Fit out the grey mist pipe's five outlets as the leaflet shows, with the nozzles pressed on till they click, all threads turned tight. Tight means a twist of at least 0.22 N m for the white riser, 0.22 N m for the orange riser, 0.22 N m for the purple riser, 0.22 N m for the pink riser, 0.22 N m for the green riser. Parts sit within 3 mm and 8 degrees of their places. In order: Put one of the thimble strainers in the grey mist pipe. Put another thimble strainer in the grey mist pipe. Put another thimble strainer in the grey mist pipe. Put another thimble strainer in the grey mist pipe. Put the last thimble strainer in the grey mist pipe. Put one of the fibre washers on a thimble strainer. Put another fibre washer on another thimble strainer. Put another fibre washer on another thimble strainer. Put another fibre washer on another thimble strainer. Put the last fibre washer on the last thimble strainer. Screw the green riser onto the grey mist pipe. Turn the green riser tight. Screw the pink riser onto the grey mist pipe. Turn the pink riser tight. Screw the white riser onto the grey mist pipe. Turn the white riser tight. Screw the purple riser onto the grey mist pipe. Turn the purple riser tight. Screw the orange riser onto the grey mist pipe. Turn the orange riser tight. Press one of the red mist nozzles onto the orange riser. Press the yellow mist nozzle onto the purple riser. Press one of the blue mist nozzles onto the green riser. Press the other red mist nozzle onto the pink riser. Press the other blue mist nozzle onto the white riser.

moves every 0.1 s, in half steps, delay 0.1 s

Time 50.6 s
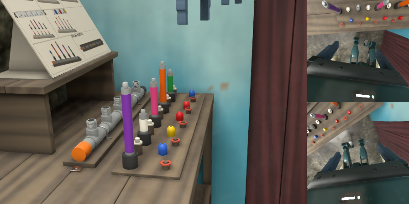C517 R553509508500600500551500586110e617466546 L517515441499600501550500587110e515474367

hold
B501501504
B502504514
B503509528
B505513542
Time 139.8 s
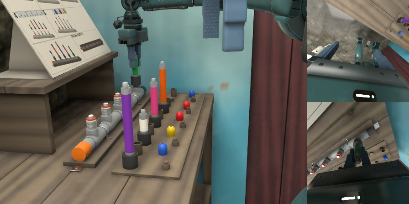C517 R478560545501600500555500583019e552502533 L515515351499600500497500600110e556479292

R500502500500606500500
R500502500500604500500
R500502500500606500500
R500502500500606500500e502494500
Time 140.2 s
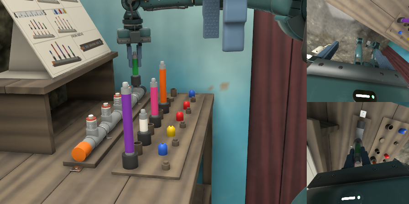C517 R478560545501600500599499511019e552502533 L515515351499600500497500600110e556479292

R500502500500606500500
R500502500500606500500
R500502500500606500500
R500502500500604500500
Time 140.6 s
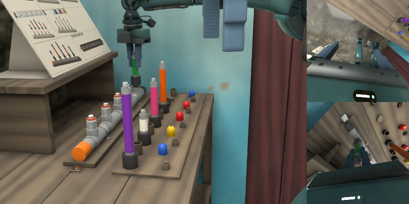C517 R478560545500600500577500436019e552501533 L515515351499600500497500600110e556479292

R500502500500604500500e504494499
R500502500500606500500
R500502500500606500500
R500502500500606500500
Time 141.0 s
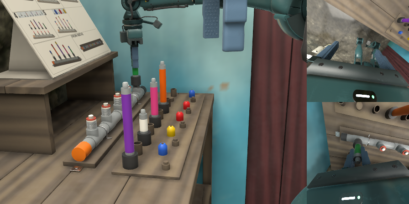C517 R478560545500600501508501400019e552500533 L515515351499600500497500600110e556479292

R500502500500606500500
R500502500500606500500
R500502500500604500500e500492498
R500502500500606500500
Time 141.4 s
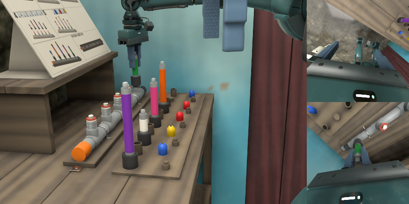C517 R478560545501600501434501425019e552500533 L515515351499600500497500600110e556479292

R500502500500606500500
R500502500500606500500
R500502500500606500500
R500502500500606500500
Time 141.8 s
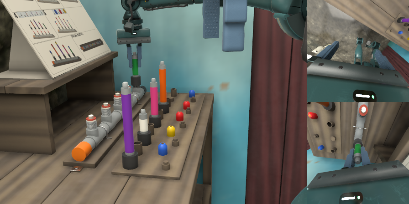C517 R478560545501600501400501496019e552499532 L515515351499600500497500600110e556479292

R500502500500606500500e500494498
R500502500500606500500
R500502500500604500500
R500502500500606500500
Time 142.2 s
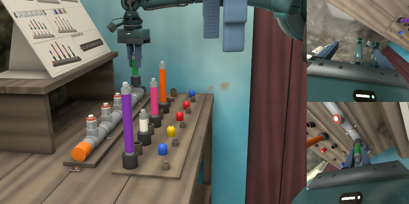C517 R478560545501600500427500569019e551499532 L515515351499600500497500600110e556479292

R500502500500598500500
R500502500500562500500
hold
R500502500500504500500
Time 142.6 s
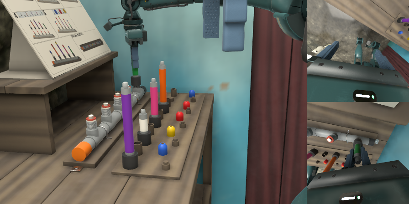C517 R478560545501600500482500598019e551498532 L515515351499600500497500600110e556479292

hold
hold
R500502500500476500510
R500502500500450500500
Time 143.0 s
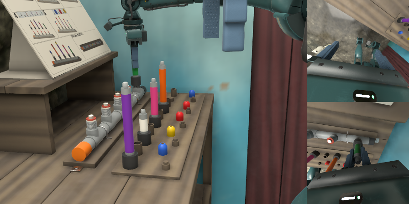C517 R478560545501600500487500599019e551498532 L515515351499600500497500600110e556479292

R500500500500422500500e496496499
R500498500500402500500
R498498500500392500500
R500500500502392500500
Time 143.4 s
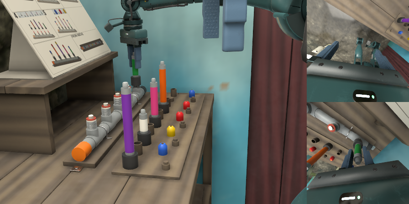C517 R478560545501600500437501578029e551498532 L515515351499600500497500600110e556479292

R500500500500390500500
R500500500500390500500
R500500500500390500500
R500500500500392500500e504498501
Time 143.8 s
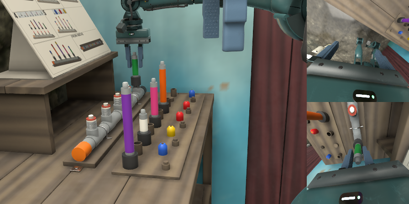C517 R478560545501600501400501506029e552500532 L515515351499600500497500600110e556479292

R500500500500390500500
R500500500500390500500
R500500500500390500500
R500500500500392500500
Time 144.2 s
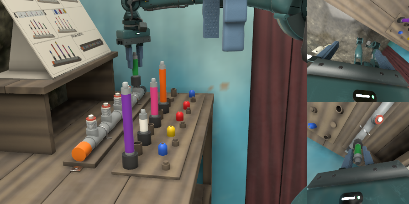C517 R478560545501600501428501430029e552500533 L515515351499600500497500600110e556479292

R500500500500392500500
R500500500500392500500e500498500
R500500500500392500500
R500500498500390500500
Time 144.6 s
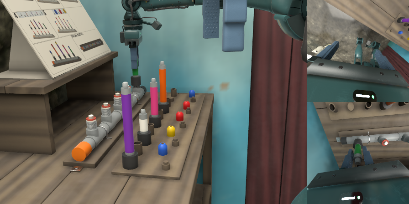C517 R478561545500600501502501400029e552500533 L515515351499600500497500600110e556479292

R500500500500390500500
R500500500500390500500
R500500500500392500500
R500500500500392500500e498494499
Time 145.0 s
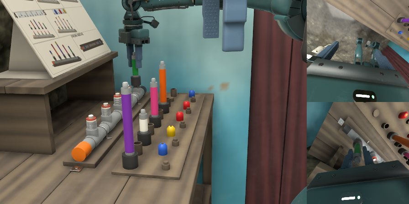C517 R478560545500600500576500435029e552501533 L515515351499600500497500600110e556479292

R500500502500392500500
R500500500500390500500
R500502500500390500500
R500500500500390500500
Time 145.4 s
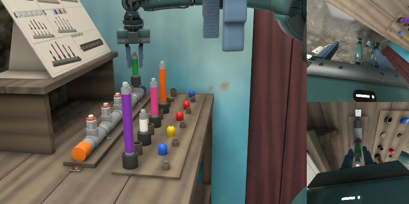C517 R478560545500600500599500511029e552501533 L515515351499600500497500600110e556479292

R500500500502390500500
R500500500502394500500
R500500500500416498500
R500500502500444498471
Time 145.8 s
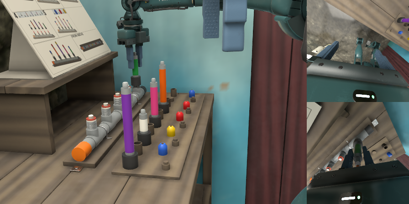C517 R478560545501600500559499581029e552502533 L515515351499600500497500600110e556479292

R500500500500486500500
R500500500500530500500
R500500500500568500500e504492499
R500500500500594500500
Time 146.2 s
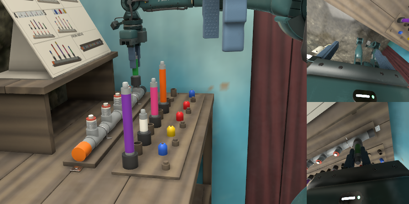C517 R478560545501600500543499590019e552503533 L515515351499600500497500600110e556479292

R500500500500604500500
R500500500500606500500
R500500500500606500500
R500500500500606500500
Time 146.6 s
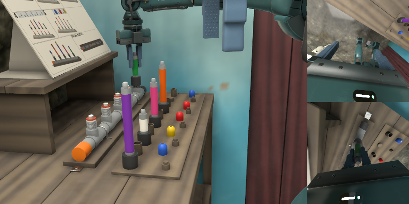C517 R478561545501600500591499541019e552502533 L515515351499600500497500600110e556479292

R500500500500604500500e502492500
R500500500500606500500
R500500500500606500500
R500500500500606500500
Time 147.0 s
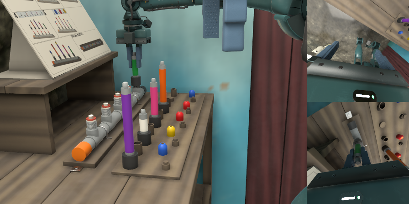C517 R478561545500600500589499454019e552501533 L515515351499600500497500600110e556479292

R500500500500606500500
R502500500500606500500
R502500500500606500500
R500500500500606500500e500492498
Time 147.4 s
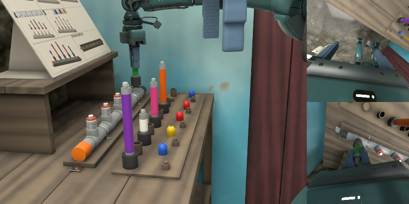C517 R478561545500600500528500404019e552501533 L515515351499600500497500600110e556479292

R500500500500604500500
R500500500500606500500
R500500500500606500500
R500500500500606500500
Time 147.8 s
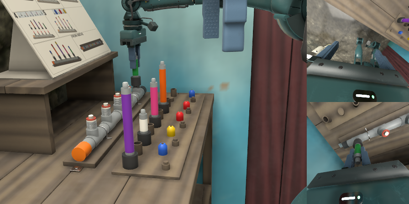C517 R478561545500600501451501413019e552500533 L515515351499600500497500600110e556479292

R500500500500604500500
R500500500500606500500
R500500500500606500500e495492497
R500500500500606500500
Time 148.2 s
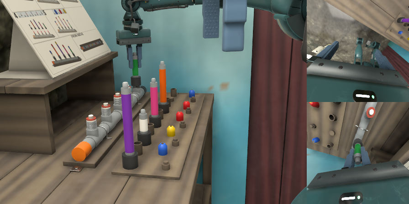C517 R478561545501600501403501475019e552500533 L515515351499600500497500600110e556479292

R500500500500606500500
R500500500500606500500
R500500500500606500500
R500500500500606500500
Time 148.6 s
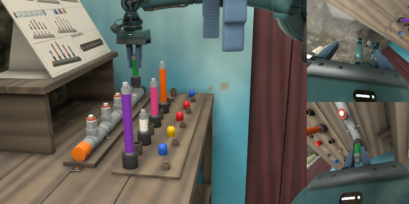C517 R478561545501600501414501552019e551499532 L515515351499600500497500600110e556479292

R500500500500604500500e500492498
R500500500500598500500
R500500500500562500500
R500500500500522500500
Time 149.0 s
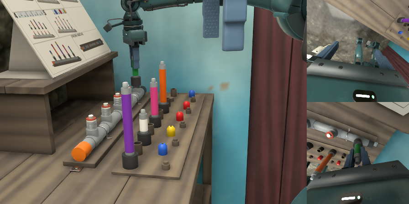C517 R478561545501600500475500597019e551498532 L515515351499600500497500600110e556479292

hold
hold
R500500500500500500510
hold
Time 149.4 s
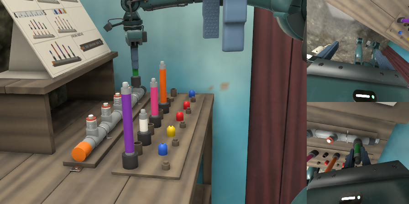C517 R478561545501600500485500599019e551498532 L515515351499600500497500600110e556479292

hold
hold
R500500500500496500500
R500500500500478500500
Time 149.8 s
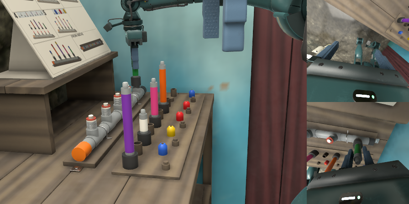C517 R478561545501600500485500599029e551498532 L515515351499600500497500600110e556479292

R500500500500454500500
R500500500500426500500
R500500500500404500500
R500500500500394500500
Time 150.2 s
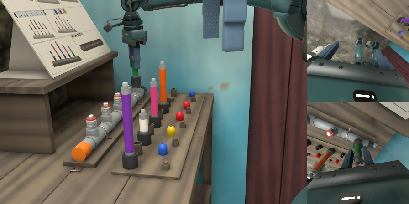C517 R478561545501600501453500588029e551499532 L515515351499600500497500600110e556479292

R500502500500392500500
R500500500500390500500e500498500
R500500500500390500500
R500498498500390500500
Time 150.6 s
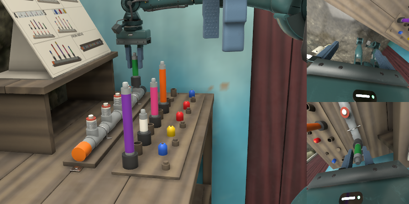C517 R478561545501600501403501526029e552499532 L515515351499600500497500600110e556479292

R500500500500392500500
R500500500500392500500
R500500500500392500500
R500500500500390500500e500498500
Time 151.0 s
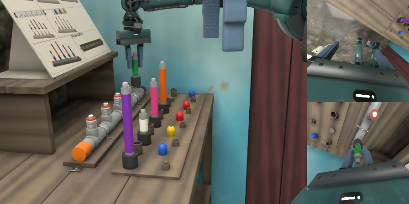C517 R478561545501600501415501447029e552500533 L515515351499600500497500600110e556479292

R500500500500392500500
R500500500500392500500
R500502500500392500500
R500500500500392500500
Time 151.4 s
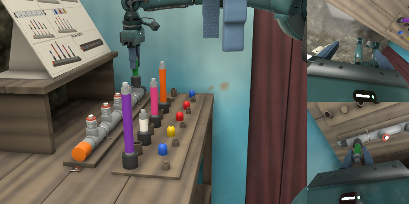C517 R478561545501600501482501402029e552500533 L515515351499600500497500600110e556479292

R500500500500392500500
R500500500500392500500e502498500
R500500500500390500500
R500498500500390500500
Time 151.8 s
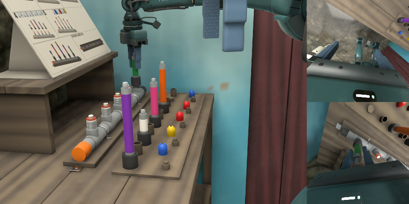C517 R478561545500600500560500420029e552501533 L515515351499600500497500600110e556479292

R500500500500392500500
R500502500500390500500
R500500500500390500500
R500500500500392500500e498494499
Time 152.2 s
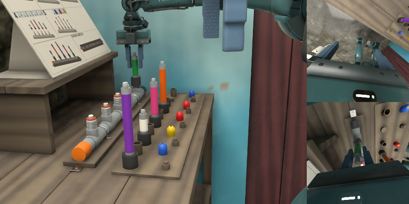C517 R478561545500600500600500491029e552502533 L515515351499600500497500600110e556479292

R500500500500392500500
R500498500500392500500
R502500501500396498500
R500500502500414500500
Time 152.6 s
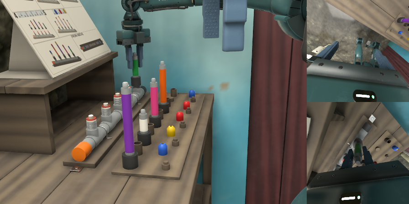C517 R478561545500600500581500559029e552502533 L515515351499600500497500600110e556479292

R498500500500440500500
R500500500500468500500
hold
hold
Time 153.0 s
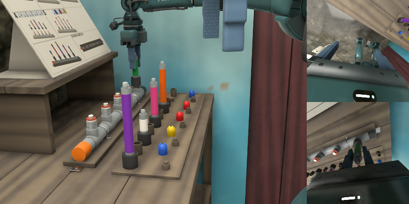C517 R478561545501600500535500594029e552502533 L515515351499600500497500600110e556479292

R500500500500500500471
hold
hold
R500500500
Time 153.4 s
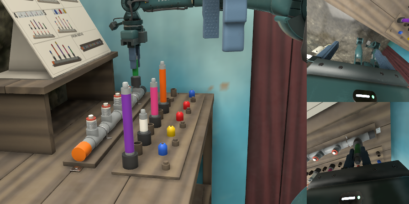C517 R478561545501600500535500594020e552502533 L515515351499600500497500600110e556479292

R500500500500508500500
R500500500500540500500
R500500500500576500500
R500500500500592500500
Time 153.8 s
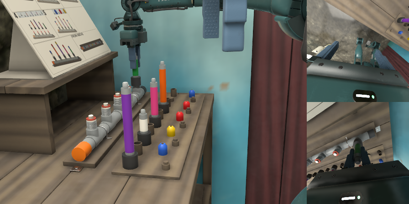C517 R478561545501600500547500588019e552502533 L515515351499600500497500600110e556479292

R500500500500594500500e500496500
R500500500500596500500
R500500500500594500500
R500500500500594500500
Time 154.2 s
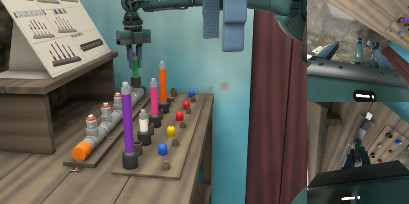C517 R478561545501600500589500545019e552502533 L515515351499600500497500600110e556479292

R500500500500596500500
R500500500500596500500e502492500
R502500500500592500500
R502500500500578500500
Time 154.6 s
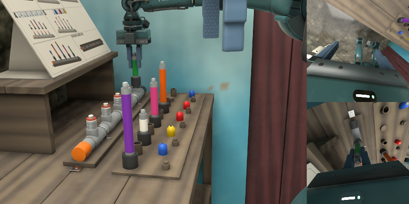C517 R478561545500600500594500466019e552501533 L515515351499600500497500600110e556479292

R502500500500564500500
R502500500500550500500
R502500500500540500500
R502500500500524500500
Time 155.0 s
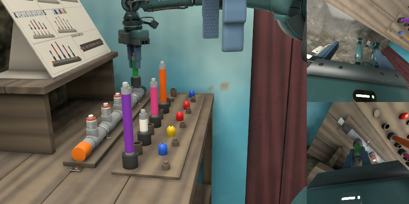C517 R478561545500600500567500426019e552501533 L515515351499600500497500600110e556479292

hold
hold
R502500501500504500517
hold
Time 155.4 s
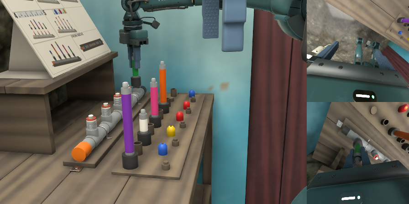C517 R478561545500600500560500420019e552501533 L515515351499600500497500600110e556479292

hold
hold
hold
hold
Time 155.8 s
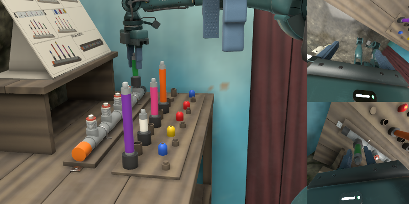C517 R478561545500600500559500419036e552501533 L515515351499600500497500600110e556479292

R500476500
R500452500
R501434498500498500500
R503428495500494500500
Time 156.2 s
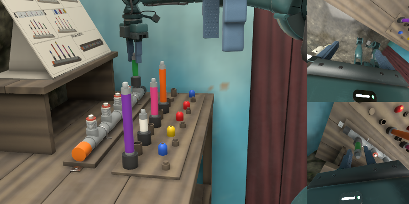C517 R478556545500600500559500419036e552500533 L515515351499600500497500600110e556479292

R505438480500488500500
R509458461500480500500
R513474445500472500500e516486506
R517486436500468500500
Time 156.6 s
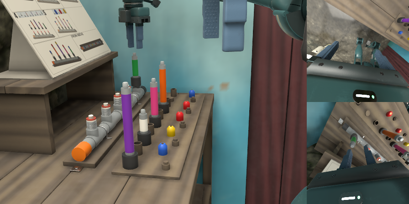C517 R480542539500600500568500427036e554496533 L515515351499600500497500600110e556479292

R517496436500468498500
R516500440500466498500
R513502445500466500500
R514504447500466500500
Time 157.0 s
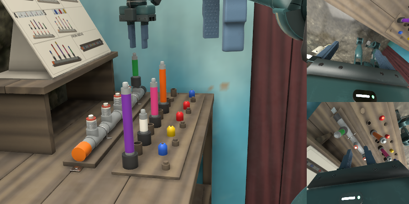C517 R483541525500600500584500446036e557495535 L515515351499600500497500600110e556479292

R514506447500466500500
R512506450498468499500
R512506450498466499500
R512506450500466500500
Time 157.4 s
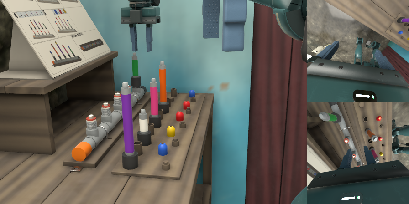C517 R486542514501600500595499470036e558495535 L515515351499600500497500600110e556479292

R512508450500466500500e497492497
R514508449500466500500
R514508447500468500500
R513510445500466498500
